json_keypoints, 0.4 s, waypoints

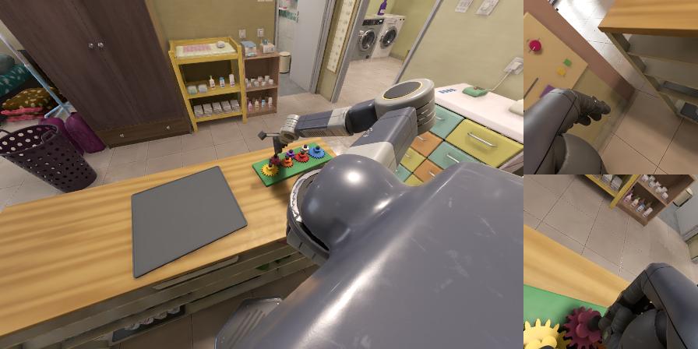R 433 -582 880, 0 0 -100, 77 -64 0, 0, tips 21 44 81, 17 47 124, 6 43 75, -10 40 66, -22 39 60. L 331 410 876, 0 0 -100, -87 -50 0, 96, tips 15 12 123, 21 -106 124, 4 -106 125, -13 -107 122, -28 -104 102. Base. Head -50 48. Camera 83 -61 1420, 43 -51 -74, -76 -65 0
{"right": {"points": [433.0, -582.3, 1000.5, 425.3, -575.9, 880.5, 440.6, -588.7, 880.5], "thumb": [21.1, 43.7, 80.6], "index": [17.3, 47.5, 124.1], "middle": [6.0, 43.4, 74.7], "ring": [-10.1, 40.0, 65.9], "little": [-22.0, 39.2, 59.8]}, "left": {"points": [331.7, 409.3, 995.6, 281.1, 380.7, 875.6, 381.5, 438.9, 875.6], "thumb": [15.1, 12.0, 123.1], "index": [21.1, -105.7, 124.2], "middle": [4.0, -106.2, 125.3], "ring": [-12.5, -106.9, 121.5], "little": [-28.1, -104.4, 102.2]}, "base": [0.0, 0.0, 0.000], "head": [-0.865, 0.835]}

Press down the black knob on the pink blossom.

{"right": {"points": [432.2, -582.0, 984.7, 424.6, -575.5, 864.7, 439.8, -588.5, 864.7], "thumb": [21.7, 44.6, 80.4], "index": [16.3, 50.1, 124.9], "middle": [5.9, 43.5, 74.6], "ring": [-10.0, 40.0, 65.8], "little": [-22.1, 38.6, 59.8]}, "left": {"points": [331.3, 410.1, 995.2, 280.3, 382.0, 875.3, 381.4, 438.9, 875.1]}, "base": [0.0, 0.1, 0.000]}
